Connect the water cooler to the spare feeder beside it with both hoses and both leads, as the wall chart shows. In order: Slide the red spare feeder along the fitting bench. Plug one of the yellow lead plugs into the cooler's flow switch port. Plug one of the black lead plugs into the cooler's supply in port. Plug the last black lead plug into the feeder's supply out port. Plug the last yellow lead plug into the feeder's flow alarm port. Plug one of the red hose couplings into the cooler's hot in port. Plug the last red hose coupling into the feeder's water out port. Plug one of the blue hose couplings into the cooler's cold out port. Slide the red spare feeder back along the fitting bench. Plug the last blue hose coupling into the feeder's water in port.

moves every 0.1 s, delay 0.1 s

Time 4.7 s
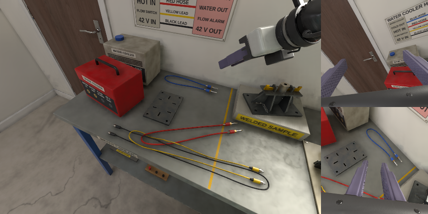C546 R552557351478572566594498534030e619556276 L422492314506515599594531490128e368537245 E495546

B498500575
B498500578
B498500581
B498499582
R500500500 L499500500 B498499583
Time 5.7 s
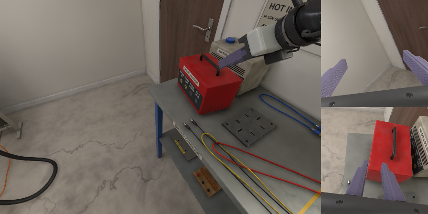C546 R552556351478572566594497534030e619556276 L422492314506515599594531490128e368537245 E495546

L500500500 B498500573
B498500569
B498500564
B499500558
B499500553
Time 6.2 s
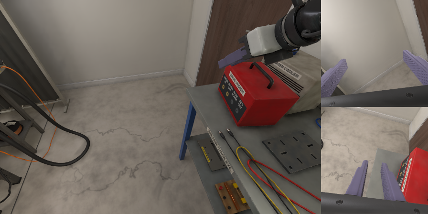C546 R552556351478572566594497534030e619556277 L422492314506515599594531490128e367537244 E495546

R501500500 L501500501 B499500547
B499500540
B499500532
B499500525
R501500500 B499500518
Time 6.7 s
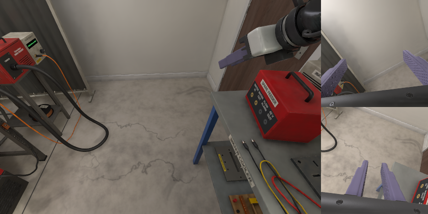C546 R552556351478572566594497534030e618556278 L422492314506515599594531490128e367537243 E495546

R501500499 L501500501 B500500511
B501500504
B507500500
B515500499
R500501502 B525500499
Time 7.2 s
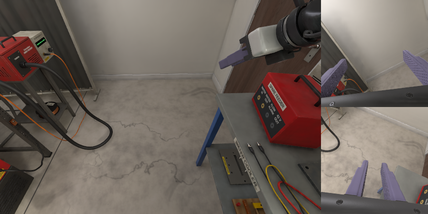C546 R552556351478572566594497534030e617556278 L422492315506515599594531490128e367537241 E495546

B533500500
B541500500
B548500500
B554500500
B560500500
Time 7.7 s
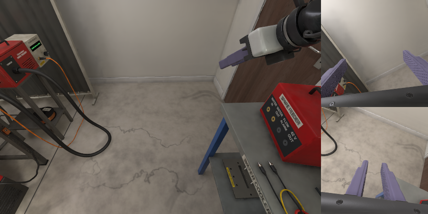C546 R552556351478572566594497534030e618556276 L422492315505515599594531490128e367537239 E495546

B564500500
B567500500
B568500499
B569500499
B569500500
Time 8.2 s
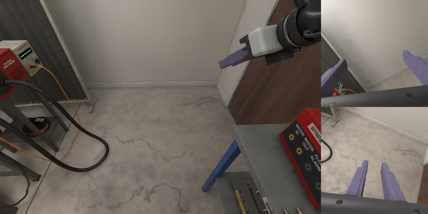C546 R552556351478572566594497534030e618556275 L422492315506515599594531490128e367536238 E495546

B567500500
B564500500
B561500500
B556500500
B549500499
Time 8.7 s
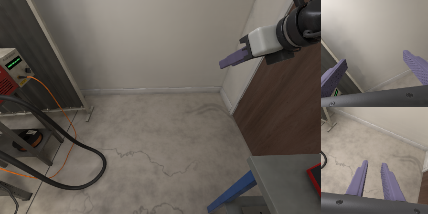C546 R552556351478572566594498534030e618556275 L422492315506515599594531490128e367536239 E495546

B542500499
B535500500
B527500500
B518500500
B509500500
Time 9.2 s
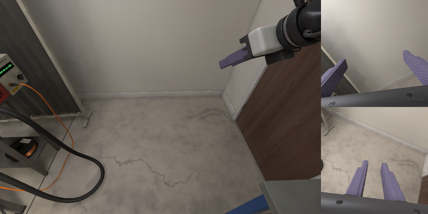C546 R552557351478572566594498534030e618556277 L422493315506515599594531490128e367536240 E495546

B502500498
B500500491
B500500482
B500500473
R501501500 L501500501 B500500464
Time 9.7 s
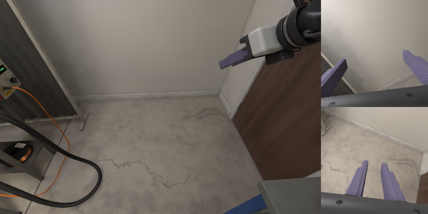C546 R552556351478572566594497534030e617556280 L422492315506515599594531490128e367537240 E495546

R501500499 B500500456
L501500500 B501500448
R501500500 B501500442
L501500501 B500500436
B500500430
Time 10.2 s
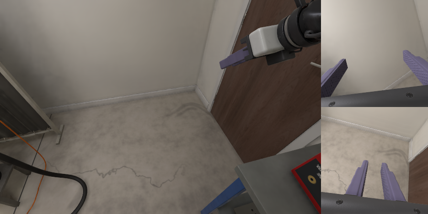C546 R553556351478572566594498534030e616556281 L422492315506515599594531490128e366536239 E495546

B500500426
R500500500500501500500 B500500423
B500500420
B500500419
R501500500 L501500500 B500500419
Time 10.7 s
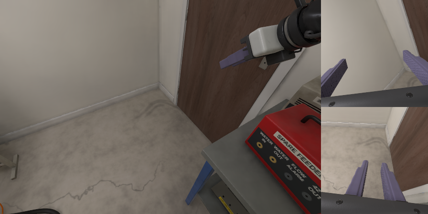C546 R553556350479572566594498533030e616556282 L423492315506515599594531490128e366536238 E495546

B500500420
B500500421
B500500424
B500500428
B500500432
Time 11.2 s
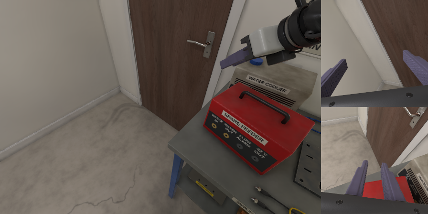C546 R553556350479572566594498533030e616556281 L423492315506515599594531490128e366536239 E495546

B500500438
L499500499 B500500445
R499500500 B500500452
B500500459
B500500467
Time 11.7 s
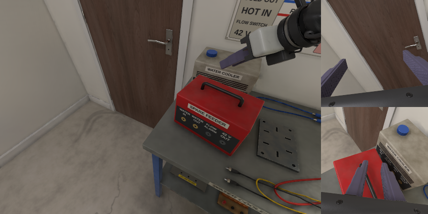C546 R553556351479572566594498533030e617556280 L422492315505515599594531490128e367536240 E495546

R499500500 B500500476
B500500486
R498500501500499500500 L498500499 B500500494
R499500501
R500500500
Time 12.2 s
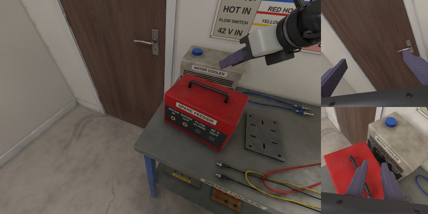C546 R552556351478572566594498534030e618556279 L422492315505515599594531490128e367536242 E495546

hold
hold
R501502503498503501505
R502505506495508502515
R503507510493512503500
R504509512491516504527
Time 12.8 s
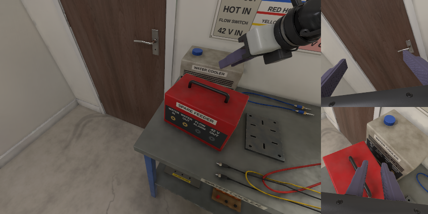C546 R553557352481574565596500528031e616556280 L422492315505515599594531490128e367537242 E495546

R505511514489519505500e486490516
R505513515487521506512e489482515
R506513515487522506500e490479514
R506513515487521506513e488479514
R505512515487521506500e489479512
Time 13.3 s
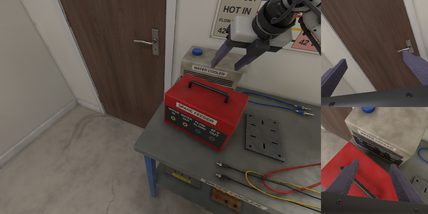C546 R555564360494585552599512492070e609550289 L422492315505515599594531490128e367536242 E495546

R505512514487522506512e487479512
R504515514487521506500e484481513
R504519514487519506505e483487512
R505529513487515507500
R505538510487509507500
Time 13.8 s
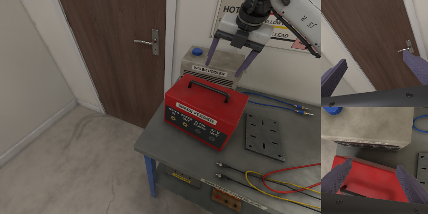C546 R558572368500596529586515451100e601540296 L422492315505515599594531490128e367537242 E495546

R504544507489503507500
R502545505491500507500
R501545502494499505500
R500544500496499504500
R500539499497499503500
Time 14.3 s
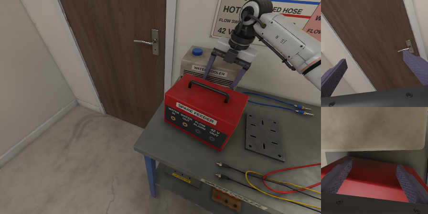C546 R559595371489599509580514442100e595547298 L422492315505515599594531490128e367536241 E495546

R500533499497499502500
R500525500
R500516500499500500500
R500508500
R500502500
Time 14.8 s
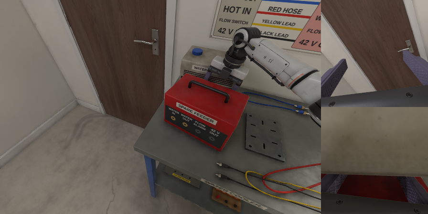C546 R559611371486599504580514442100e593553297 L422492315506515599594531490128e367537241 E495546

hold
hold
hold
R499500498
R497500496
R496500495
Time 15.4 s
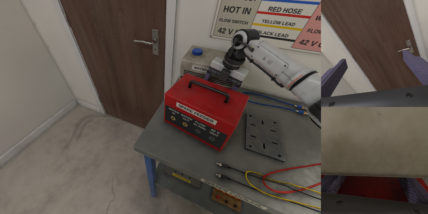C546 R559612370486599504580513442100e594554297 L422492315506515599594531490128e367537241 E495546

R496500495
R497500495
R497500496
R497500496
R495500494
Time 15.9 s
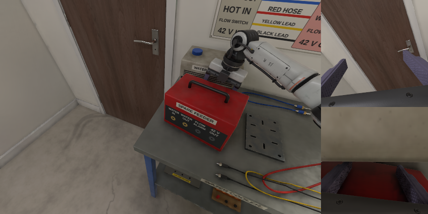C546 R557611368486599504580514442100e595554296 L422492315506515599594531490128e367536241 E495546

R494500492499500501500
R492500491
R490501489
R488501488
hold
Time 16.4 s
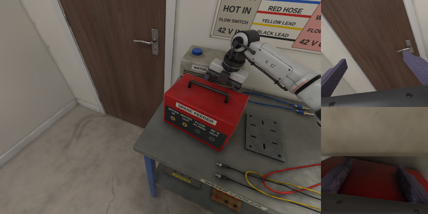C546 R558611367487599506580514442100e597555294 L422492315505515599594532490128e366536241 E495546

hold
R487501487
hold
R486501486
hold
R486501485
hold
R485501484
R484501483
hold
R484501482
R483501481
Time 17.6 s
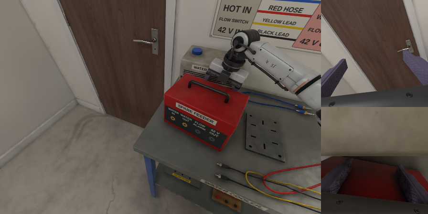C546 R557611367487599506580514442100e597555294 L422492315505516599594532490128e366536240 E495546

R482501481
R481501481
R481501480
R480501480
R479501480
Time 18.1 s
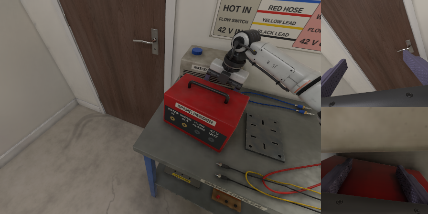C546 R557611365488599506580514441100e597555293 L422492315505516599594532490128e366536240 E495546

hold
hold
hold
R477501481
R476501480
R474501478
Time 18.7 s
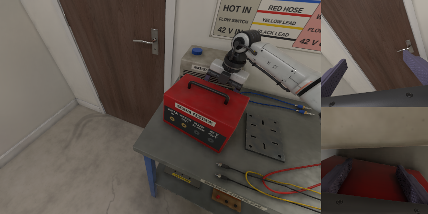C546 R557611365488599506579513440100e598555293 L422492315505516599594532490128e366536240 E495546

R473502477498496503500
R471502476498495503500
R470502474497494502500
R470502473
R471501473497494502500
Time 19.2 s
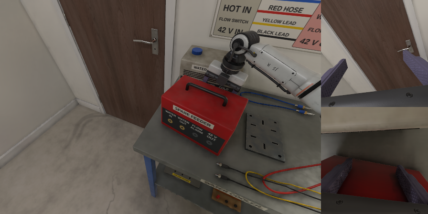C546 R554611362487599506580514441100e599556292 L422492315505516599594532490128e366536240 E495546

R472501474
R473500475
R474500473
R474500472
R474500473
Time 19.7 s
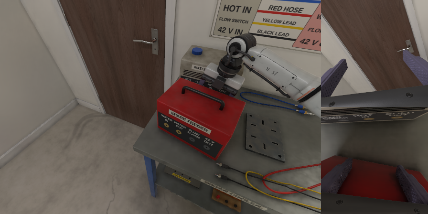C546 R550611358487599507581515443100e600557291 L422492315505516599594532490128e366536240 E495546

R474500474
R474499474
R472500472497495501500
R471500470
R472500471
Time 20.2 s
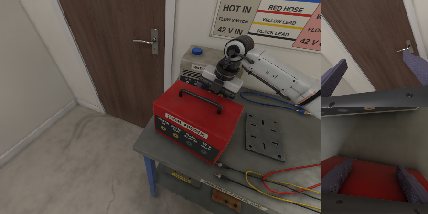C546 R547612353487599507580514442100e601558290 L422492315505516599594532490128e366536240 E495546

R475500474
R477499476
R478499477
R478499477
hold
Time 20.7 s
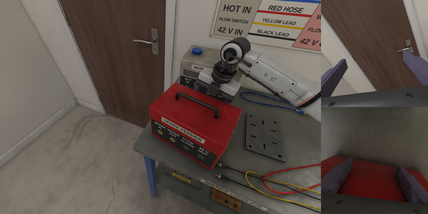C546 R544611350488599506581513442100e601559290 L422492315505516599594532490128e366536240 E495546

R479500479
hold
hold
E498500
E483500
E454500
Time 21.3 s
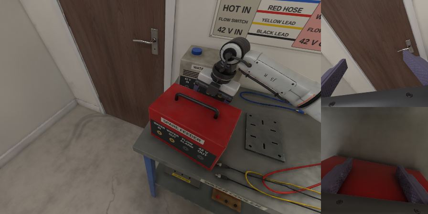C546 R543611350488599506581514443100e601559290 L422492314505516599594532490128e366536240 E495546

E420500
E391500
E374500
E371501
E384501
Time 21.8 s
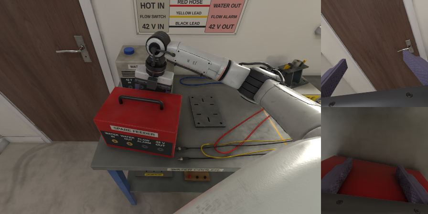C546 R481611355486599500598514488100e560559330 L391492267458516589588532536128e377536175 E467546

R494501472 E412500
E448500
hold
hold
hold
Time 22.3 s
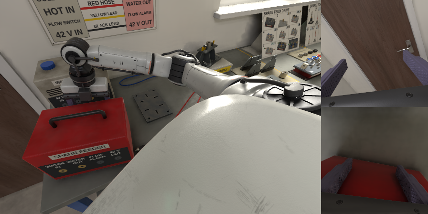C547 R436611339487599495596514525100e519559345 L385492223428516567568532566128e406536133 E445546

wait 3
E503500
E521500
E551500
E579500
E591500
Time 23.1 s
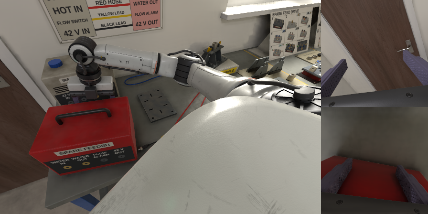C547 R444611344487599496597514518100e527559343 L385492232433516573573532561128e399536140 E450546

E579500
E551500
hold
hold
hold
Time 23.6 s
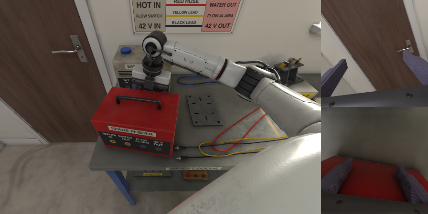C547 R489611356486599500597514482100e566559326 L393492273463516592590532531128e374536182 E470546

hold
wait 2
R492501481
R494500489497497501496
R498499502497498500500
R505494515499499499463
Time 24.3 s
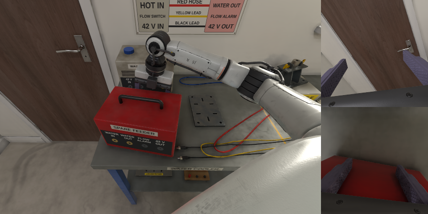C546 R490611357486599500597514481100e567559327 L394492274464515592590532530128e374536184 E471546

R522481522504501495500
R537469519507503492464
R544466512509505491500
R547470507509507491489
R550476501507510492500e534478495
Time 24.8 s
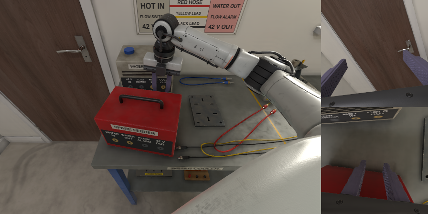C546 R504600366496600509597506478039e572552328 L394492274464515592590531530128e374536185 E471546

R553483496506512494500e539479491
R554488491505514496500e541487486
R554491488504515496500
R554493487504516497500
R554494487504516497500
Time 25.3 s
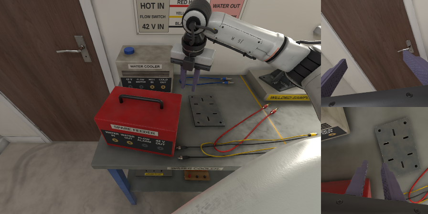C546 R532591363510598520590500456031e593544322 L394492274464515592590531530128e374536185 E471546

R554494487503516497500
R554495486503515497500
R554498485503514497500
R554501484502514498500
R553505483501513498500
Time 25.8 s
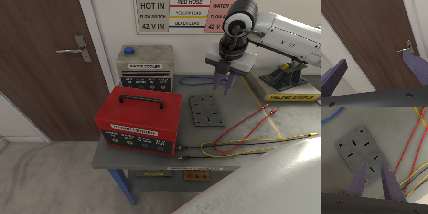C546 R562588356521595523573500432031e614539306 L394492274464515592590531530128e374536185 E471546

R552509482501512498500
R550512481500512499500
R550513480500511499500
R550514480500511499500
R550514481500511499500
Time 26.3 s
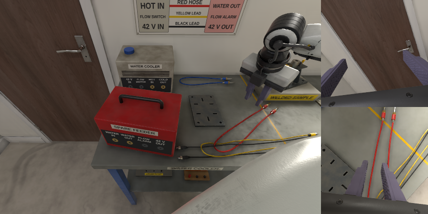C546 R590593346528594519556500417031e628530283 L394492274464515592590531530128e374536185 E471546

R549514480500511500500
R549513480500511500500
R550513480500510499500
R550514481500510499500e502491470
R549514481500511499500e501494474
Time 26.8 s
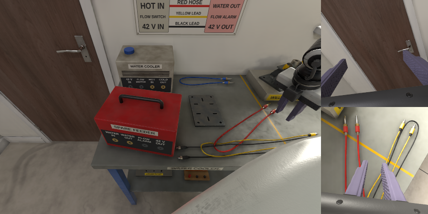C546 R617601335532594513538500407031e632520262 L394492274464515592590531530128e374536185 E471546

R549514480501511499500e499495478
R549514480500511499500e499495481
R547515481500510499500e499497487
R539517485500508499500e500500492
R529518489501506499500
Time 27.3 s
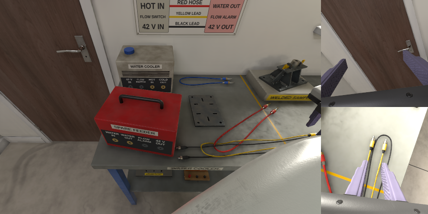C546 R644609324535594506518500402031e632518251 L394492274464515592590531530128e374536185 E471546

R517517494
R508514498500501500500
R502508500
hold
hold
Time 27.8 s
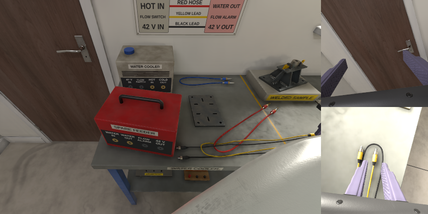C546 R653617321535593505513500401031e632519251 L394492274464515592590531530128e374536185 E471546

hold
R504505500500501500500
R508510501
R511515502500501500500
R511517502
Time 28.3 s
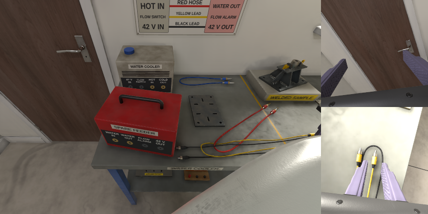C546 R655620321535593504512500401031e632520252 L394492274464515592590531530128e374536185 E471546

R509513501
R506507500
R503503500
hold
hold
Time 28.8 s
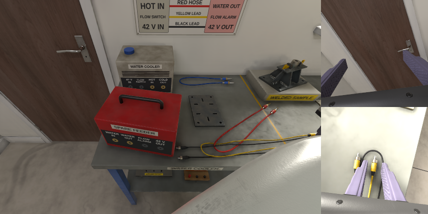C546 R659625322535593504511500401031e633522255 L394492274464515592590531530128e374536185 E471546

hold
R500501500
R500504500
R500505500
R500505500
R500506500
R500500500
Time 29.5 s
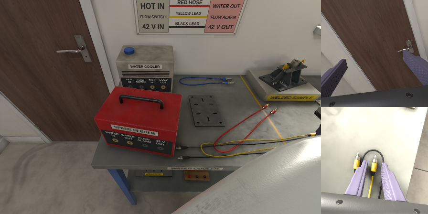C546 R659627322536593504511500401031e633522256 L394492274464515592590531530128e374536185 E471546

hold
hold
hold
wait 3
R500502500
R500504500500500499469
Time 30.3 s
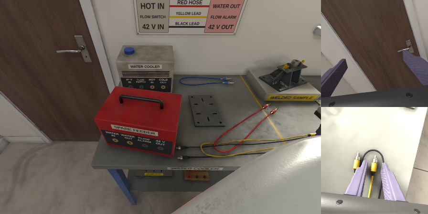C546 R659626322535593504511500401031e633522256 L394492274464515592590531530128e374536185 E471546

hold
hold
hold
hold
hold
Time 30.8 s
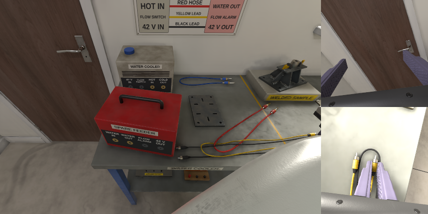C546 R659627321537593504511500401011e633522257 L394492274464515592590531530128e374537185 E471546

hold
hold
hold
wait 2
R499496502
R497489502
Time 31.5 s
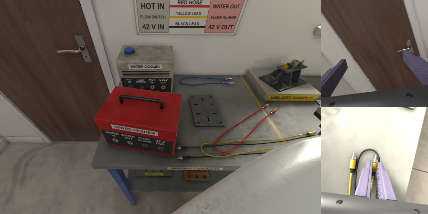C546 R659626321537593504511500401011e633522256 L394492274464515592590531530128e374536185 E471546

R493479502500497500500
R485472504500494500500
R471472507500490500500
R459475511500485500500e499496491
R452476513499483500500
